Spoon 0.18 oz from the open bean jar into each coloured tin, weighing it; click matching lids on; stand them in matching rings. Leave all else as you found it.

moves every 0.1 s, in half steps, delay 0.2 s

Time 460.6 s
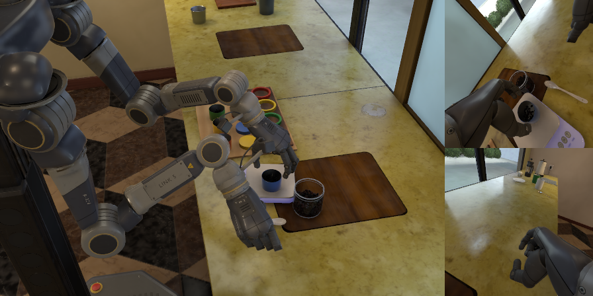C539 R520700416540591511524501403012t517528606i518566608m506543575r490540566l479539559e427692419 L523701474500600500410500543066t515494625i524413625m507413625r490460566l478461559e438681521

hold
R497498502
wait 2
R497500502 L497500502
L497508502
R498498501 L497520502
L497534502
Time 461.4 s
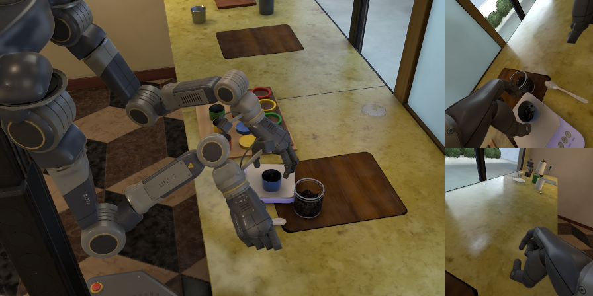C539 R520700417540591511524501403012t517528606i518566608m506543575r490540566l479539559e427693419 L523701474500600500410500543066t515494625i524413625m507413625r490460566l478461559e438682522

L497542502
L497534502
L498520501
hold
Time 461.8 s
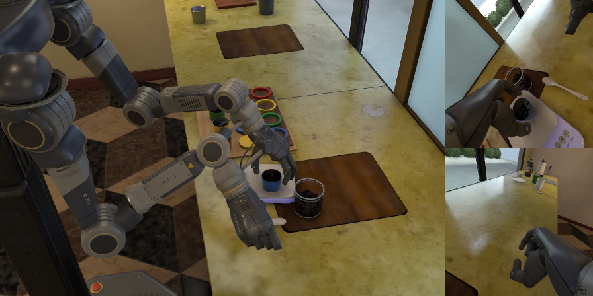C539 R520700417540591511524501403012t517528606i518566608m506543575r490540566l479539559e427692419 L523709475500600500410500543066t515494625i524413625m507413625r490460566l478461559e435683522

hold
L496498500
hold
Lt500497500i500505500m500504500
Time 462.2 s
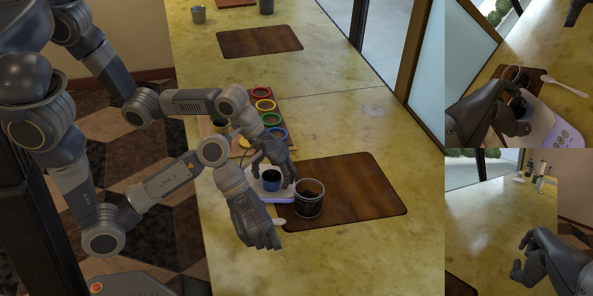C539 R520700417540591511524501403012t517528606i518566608m506543575r490540566l479539559e427692419 L523711475500600500410500543066t515494625i524413625m507413625r490460566l478461559e435684522

Lt500496500m500505500
Li500505500m500505500
Lt500497500i500505500m500505500
Lt500496500i500505500m500505500
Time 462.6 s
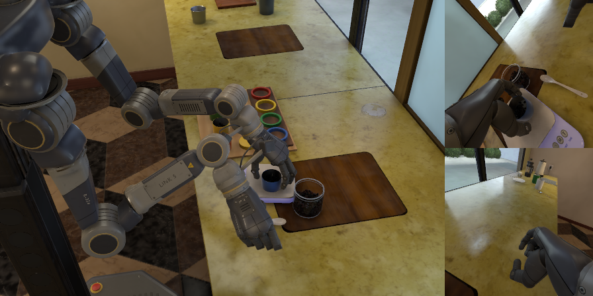C539 R520700417540591511524501403012t517528606i518566608m506543575r490540566l479539559e427692419 L523711475500600500410500543058t515490625i524418625m507417625r490460566l478461559e435684522

Li500505500m500505500
Lt500496500i500505500m500505500
Lt500496500i500505500m500505500
Lt500500499i499500500m500501500
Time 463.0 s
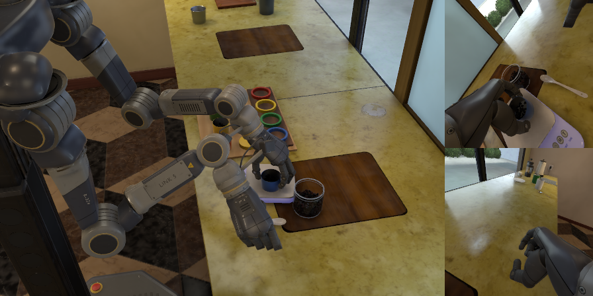C539 R520700417540591511524501403012t517528606i518566608m506543575r490540566l479539559e427692419 L523711475500600500410500543049t515487625i524423625m507423625r490460566l478461559e435684522

Lt501495499i500501500m500502499
Lt501490499i500503500m499503499r500500497l501500498
Lt501487499i500505499m499505498
L498498501t500489499r500500497l501499497
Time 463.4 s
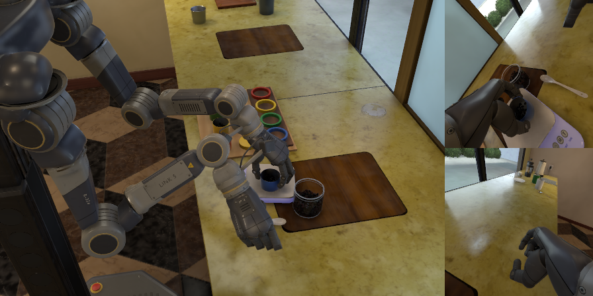C539 R520700417540591511524501403012t517528606i518566608m506543575r490540566l479539559e427692419 L523711475500600500410500543047t515486624i524425626m506424625r490460565l479461559e435684522

L498490501t500488499i499507499m500508499r500500497
L497478507m500507499l501500498
L490464522500498500500r500500497l500500498
L480458545500496500500l500500498
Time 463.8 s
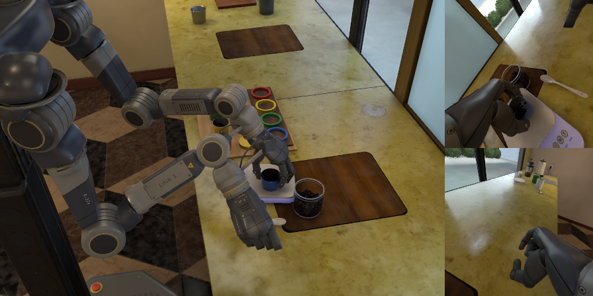C539 R520700417540591511524501403012t517528606i518566608m506543575r490540566l479539559e427692419 L523710475500600500410500543046t515486624i524425625m506425625r490460561l479460556e435683522

L470468574500494500500r500499497l500500498
L460480596500492500500
L456490608500490500500r500499498l500499498
L454498614500488500500
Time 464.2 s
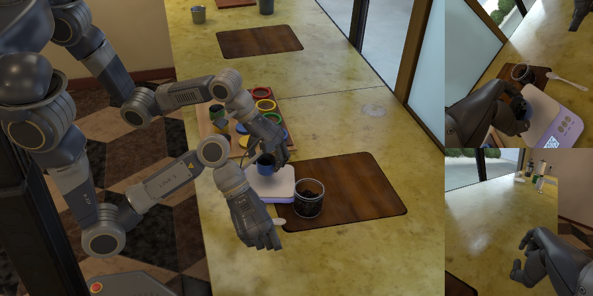C539 R520700416540591511524501403012t517528606i518566608m506543575r490540566l479539559e427692419 L518702487501600500408500540046t515486624i524426625m506425626r490459558l479460553e429687527

L453500612499486503500
L453500612501486502500r499499499l500499499
L456500613501488502500
L455500611500488500500
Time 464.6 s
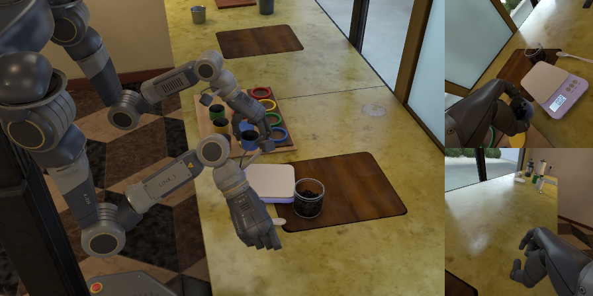C539 R520700417540591511524501403012t517528606i518566608m506543575r490540566l479539559e427692419 L508702512500600499405501531046t515486624i524426625m506425626r490459557l478459552e417691530

L453500612500488500500
L454500614501486502500
L455498611501486502500
L455498611500488500500
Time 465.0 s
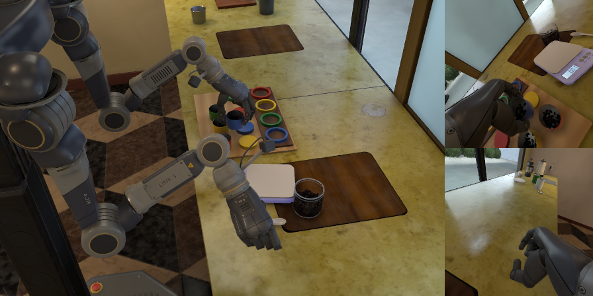C539 R520700417540591511524501403012t517528606i518566608m506543575r490540566l479539559e427692419 L498702537500600499402501521046t515486624i524426625m506425626r490458556l478458551e410693531

L455500611500488500500
L455502611501488502500
L458504605501488502500
L462512595500490500500
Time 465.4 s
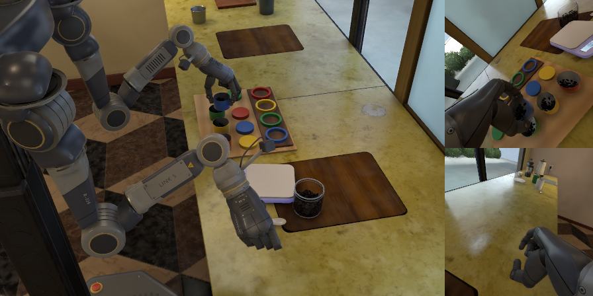C539 R520700417540591511524501403012t517528606i518566608m506543575r490540566l479539559e427692419 L488702562500600499401500512046t515486624i524426625m506425626r490458556l478458551e410692534

L471528571502494499500
L480542545
L489548521
L494548506501498502500
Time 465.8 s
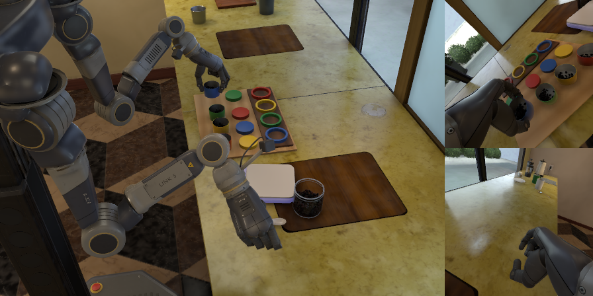C539 R520700417540591511524501403012t517528606i518566608m506543575r490540566l479539559e427692419 L481708582500600499400501506046t515486624i523426625m506425626r490458556l478458551e410692536

L497536499
L499520498
hold
hold
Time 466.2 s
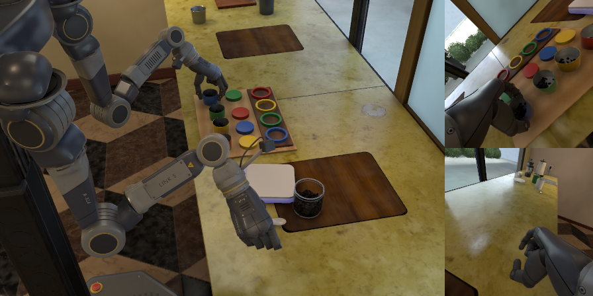C539 R520700417540591511524501403012t517528606i518566608m506543575r490540566l479539559e427692419 L480716583500600500400500505046t515486624i523426625m506425625r490458556l478458551e408693534

L499502498
hold
hold
Lt500493499i500503499m500503499
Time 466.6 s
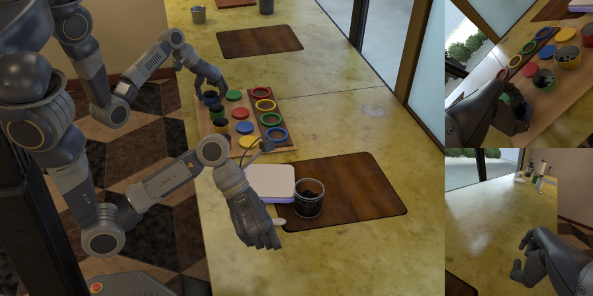C539 R520700417540591511524501403012t517528606i518566608m506543575r490540566l479539559e427692419 L480716583500600500400500505046t515486624i523426625m506425625r490458556l478458551e408693534

Lt501500500i500500501m500501500
L499500498t500501500i500498500m500498500
Lt500502500i500497500m500497500
Lt500503500i500496500m500496500
Lt500507500i500490500m500491500r500501502l500501501
Lt500509500i500487500m500488500r501503503l500502504
Lt500506500r500501506l500501503
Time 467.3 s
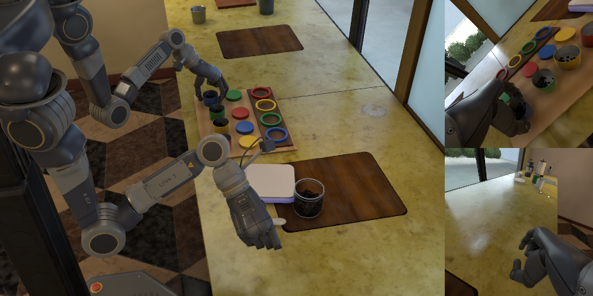C539 R520700417540591511524501403012t517528606i518566608m506543575r490540566l479539559e427692419 L481717583500600500400500505054t515490624i524422626m506421625r490458556l478458551e408693534

Lr500500504l501501505
Lr500501503l501501504
Lr500500502l501501504
L497496499t500499500r500500502
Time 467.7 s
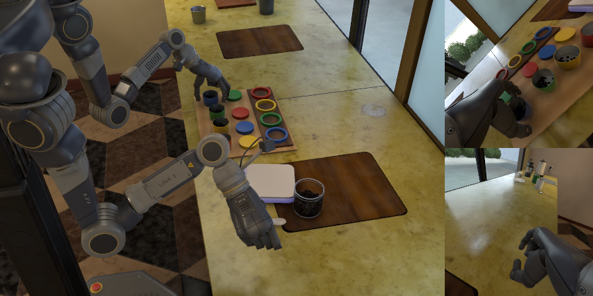C539 R520700417540591511524501403012t517528606i518566608m506543575r490540566l479539559e427692419 L481716583500600500400500505072t515497624i524410626m506410625r490460562l478461557e408693534

L497486499r500500502
L500472500r500500502
L505460501500498500500
L516450507500494500500
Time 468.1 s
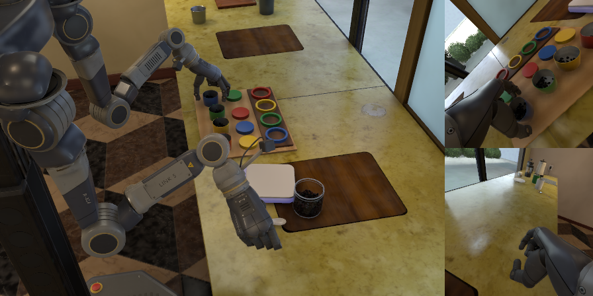C539 R520700417540591511524501403012t517528606i518566608m506543575r490540566l479539559e427692419 L481713583500600500400500505072t515497624i524410626m506410625r490460565l479461559e409693535

L523456512500484500500
L526472512500470500500
L522484510499458498500
L516492507499450498500
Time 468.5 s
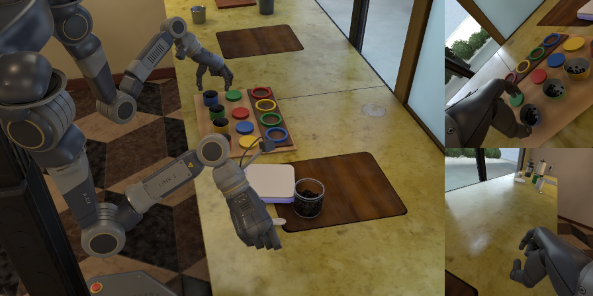C539 R520700417540591511524501403012t517528606i518566608m506543575r490540566l479539559e427692419 L485705585500600500400500495071t515496624i524410626m506410625r490460565l479461559e414691538

L513498506500446500500
L513500506503446501500
L515498505502446499500
L515498505500446500500
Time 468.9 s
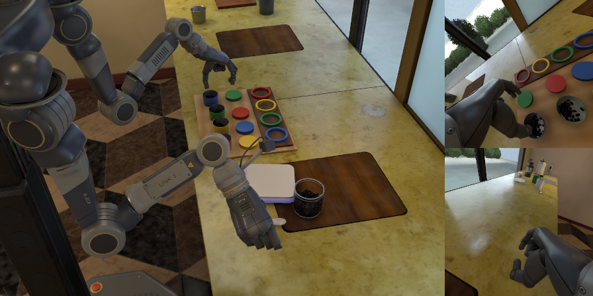C539 R520700417540591511524501403012t517528606i518566608m506543575r490540566l479539559e427692419 L489704587500600500412500453071t515496624i524410626m506410625r490460565l479461559e413692535

L513500506500446500500
L513500506500446500500
L516502507500448500500
L520506509500456500500
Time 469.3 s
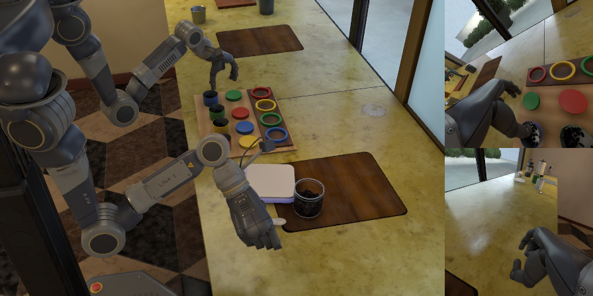C539 R520700417540591511524501403012t517528606i518566608m506543575r490540566l479539559e427692419 L492704588500600500434500425071t515496624i524410626m506410625r490460565l479461559e417691534

L523518512500468500500
L523532512500482500500
L517536509
L507528503502498499500
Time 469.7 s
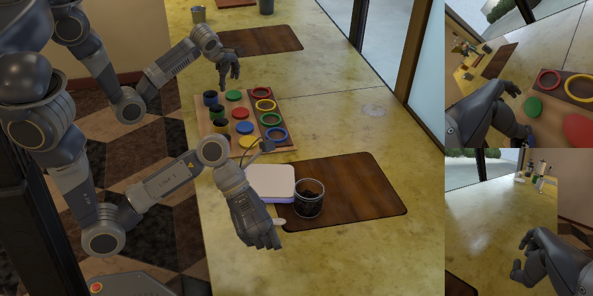C539 R520700417540591511524501403012t517528606i518566608m506543575r490540566l479539559e427692419 L497708591500600499459499409071t515496624i524410626m506410625r490460565l479461559e423689535

L500516500
L499506498
hold
hold
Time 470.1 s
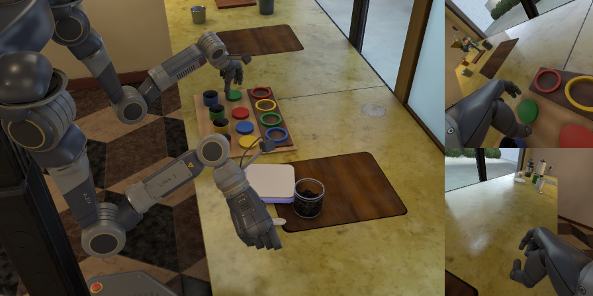C539 R520700417540591511524501403012t517528606i518566608m506543575r490540566l479539559e427692419 L499713592500600500461500408071t515496624i524410626m506410625r490460566l479461559e422689535

L499506498
L499514498
L499520498
L500524500
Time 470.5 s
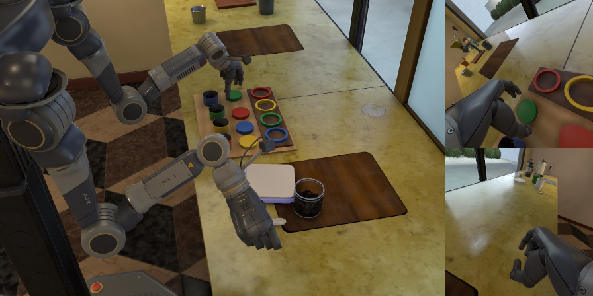C539 R520700417540591511524501403012t517528606i518566608m506543575r490540566l479539559e427692419 L499714591500600500460500408071t515496624i524410626m506410625r490460566l479461559e422689535

L499520498
L499512498
hold
L497502499
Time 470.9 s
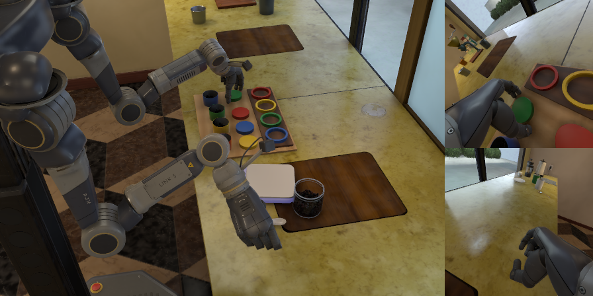C539 R520700417540591511524501403012t517528606i518566608m506543575r490540566l479539559e427692419 L500719591500600500460500408071t515496624i524410626m506410625r490460566l479461559e421690534

hold
Lm501499500
Lt500496500i500503500m501504500
Lt500495500i500504500m500505500
Li500504500
Lt500495500i500504500m500505500
Lt500495500i500504500m500505500
Lt500495500i500504500m500505500
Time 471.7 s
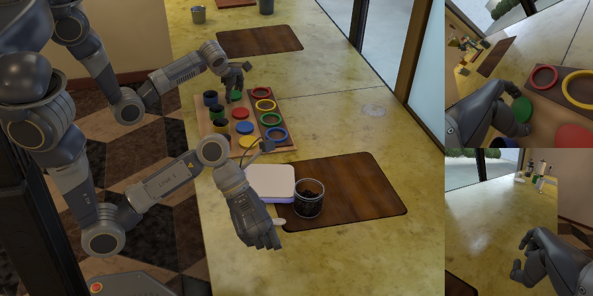C539 R520700417540591511524501403012t517528606i518566608m506543575r490540566l479539559e427692419 L500719591500600501460501408064t515493624i524415626m506414625r490460566l479461559e421690534

Lt500495500i500505500m500505500
Lt501495500m500505500
Lt501495500i500505500m500505500
Lt500495500i500505500m500505500
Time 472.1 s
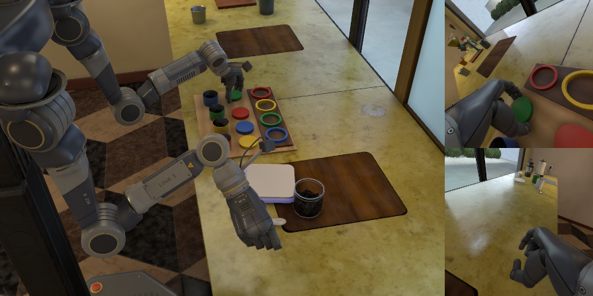C539 R520700417540591511524501403012t517528606i518566608m506543575r490540566l479539559e427692419 L500719591500600501460501408058t515491624i524418626m506419625r490460566l479461559e421690534

Lt500499500i500505500m500500501
L496502498498500501500i500505500
Li500505500m500499500
L497504499t500495500i500501499m500503499
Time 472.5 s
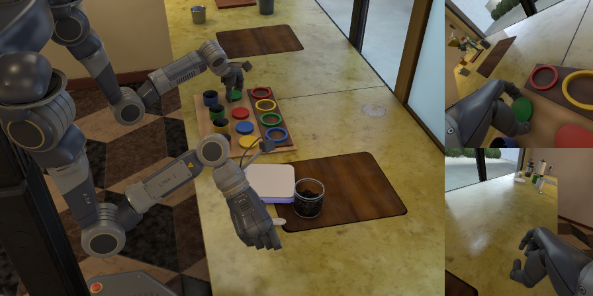C539 R520700417540591511524501403012t517528606i518566608m506543575r490540566l479539559e427692419 L500719591500600500460500408055t515490624i524422626m506420626r490460566l479461559e421690534

Lt501489500i499502500m500506499r500499498l500500499
Lt501483499i499505500m500508499r500500497l501500497
L497502499i499506500m500507499r500500497
L497494499t501484498i499508499m500508498r500500497l501499497
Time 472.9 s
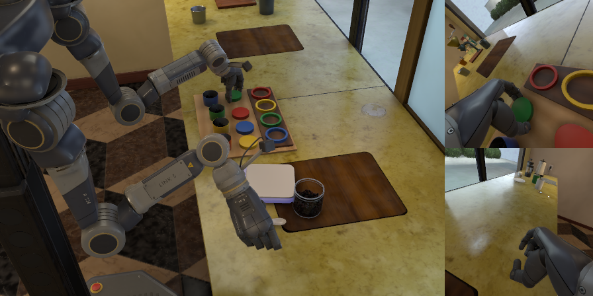C539 R520700417540591511524501403012t517528606i518566608m506543575r490540566l479539559e427692419 L500719591500600500460500408052t515488625i524422626m506421625r490460563l479461557e421690534

L497482499r500500497
L496458498r500500497l500500498
L493442492500502500500r500500497l500500498
L484440477500508500500
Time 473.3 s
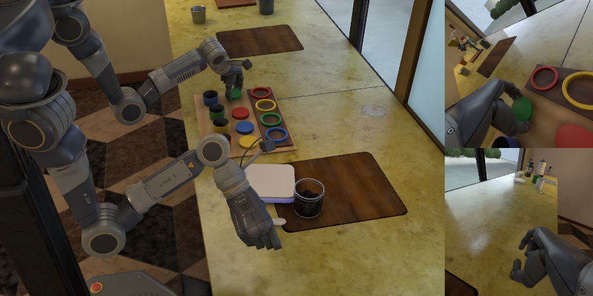C539 R520700417540591511524501403012t517528606i518566608m506543575r490540566l479539559e427692419 L500715591500600500460500408051t515488624i524423626m506422625r490460560l479460555e422689535

L473446463500518500500r500499498l500499498
L464460452500532500500
L461472447500542500500
L460480445500542500500r500499499l500499499
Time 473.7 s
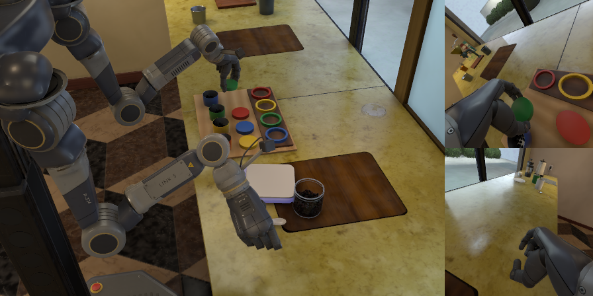C539 R520700417540591511524501403012t517528606i518566608m506543575r490540566l479539559e427692419 L495703584500600500448500415051t515488624i524423626m506422625r490459558l479460552e418691533

L462486448498536501500
L472492461498522501500
L482498474499510498500r499499499l500499499
L492500486
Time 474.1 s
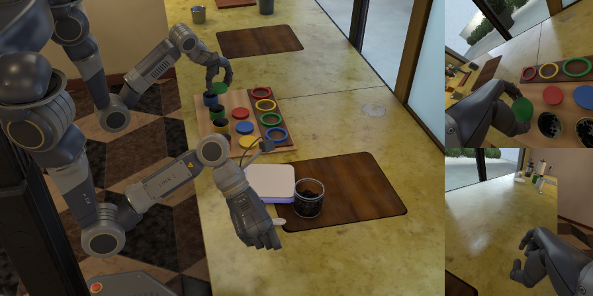C539 R520700417540591511524501403012t517528606i518566608m506543575r490540566l479539559e427692419 L487700572500600500427500432051t515488624i524423626m506422625r490458557l478459552e409693530

hold
L498498501
hold
L497500499
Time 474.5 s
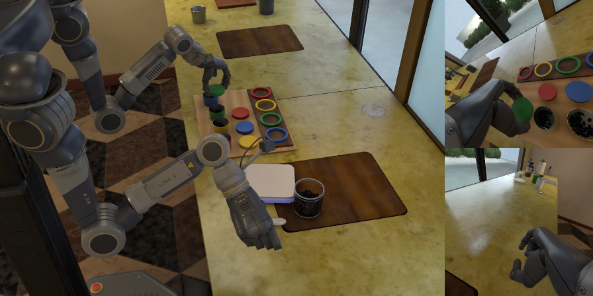C539 R520700417540591511524501403012t517528606i518566608m506543575r490540566l479539559e427692419 L486700571501600500426500432051t515488624i524423626m506422625r490458556l478458551e407693529

L497502490
L497506479
L498514466
L499522459
L498526466
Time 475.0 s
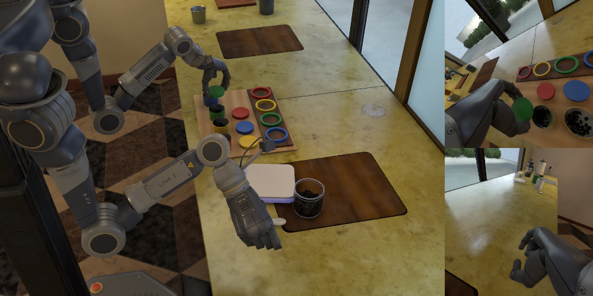C539 R520700417540591511524501403012t517528606i518566608m506543575r490540566l479539559e427692419 L486701568501600500427500432051t515488624i524423626m506422625r490458556l478458551e404694528

L498528478
L499528491
L499526498
L497522499
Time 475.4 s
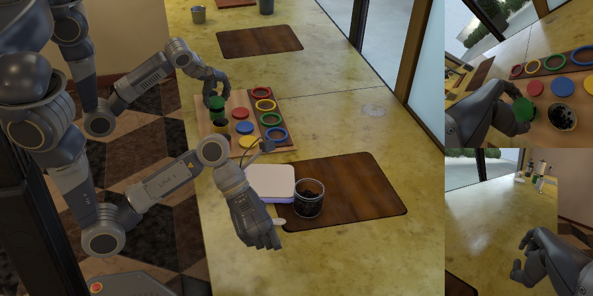C539 R520700417540591511524501403012t517528606i518566608m506543575r490540566l479539559e427692419 L486707562500600500427500432051t515488624i524423626m506422625r490458556l478458551e399694527

L497518499
L497512499
L500506500
hold
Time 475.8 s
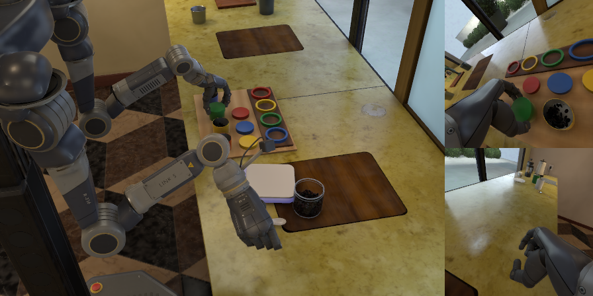C539 R520700417540591511524501403012t517528606i518566608m506543575r490540566l479539559e427692419 L486712562501600500426500432051t515488624i524423626m506422625r490458556l478458551e397694526

L497504499498500501500
hold
hold
L497508499t501480498i500509499m500509499r500499500
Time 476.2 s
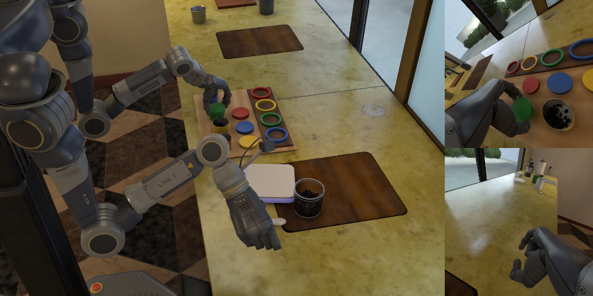C539 R520700417540591511524501403012t517528606i518566608m506543575r490540566l479539559e427692419 L486712562501600500427500432051t515489624i523423625m506422625r490458556l478458551e397694526

L497510499t502468493i499515497m500514497l501501501
L497516499t503461490i499518496m499517495
L497524499t503460490i498519496m499519495
L497528499l500500499
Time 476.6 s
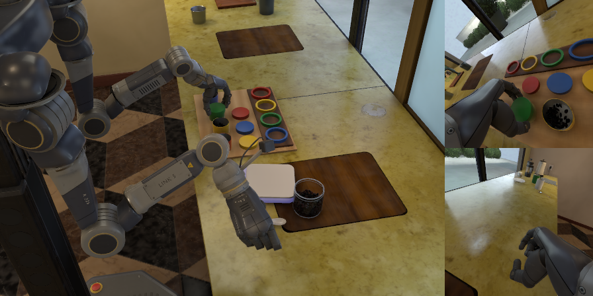C539 R520700416540591511524501403012t517528606i518566608m506543575r490540566l479539559e427692419 L486713562502600500427501432049t514488624i524424625m506423624r490457556l478459552e397694526

L496530500
L496530500
L496528500
L496516500
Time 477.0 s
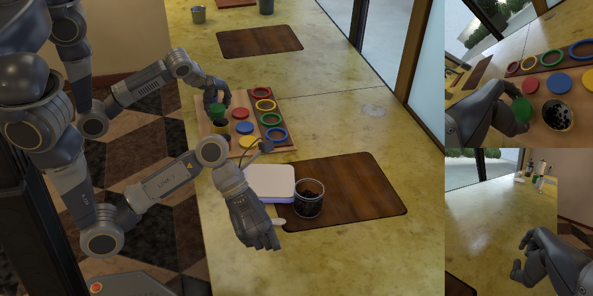C539 R520700416540591511524501403012t517528606i518566608m506543575r490540566l479539559e427692419 L486713562502600500427502432049t514488624i524425625m505423624r490457556l478459551e397694526

L496502500
L496482500
L496460500
L497442499
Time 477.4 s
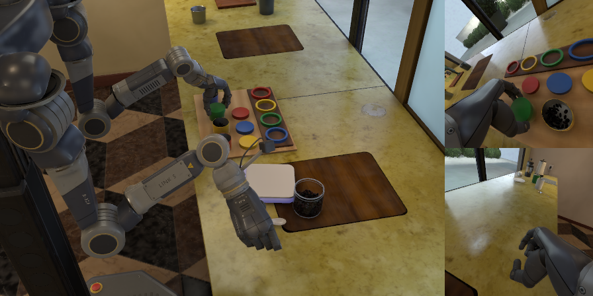C539 R520700417540591511524501403012t517528606i518566608m506543575r490540566l479539559e427693419 L486711562500600499427500432049t514488624i524424625m506423625r490457556l478459551e398694526

L496440500
L497452499
L498470501
L500486500
